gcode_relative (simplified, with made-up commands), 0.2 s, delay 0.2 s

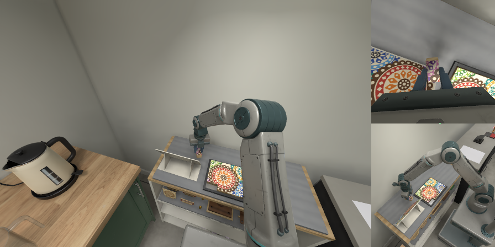R 547 249 915, 1 1 -100, 40 -91 0, 28. Base. Camera 6 174 1556, 75 22 -62, 28 -96 0

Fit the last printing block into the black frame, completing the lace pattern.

G91 G1 X-42.8 Y-31.4 Z1.0 A-0.4 B0.1 C17.6 S1.2
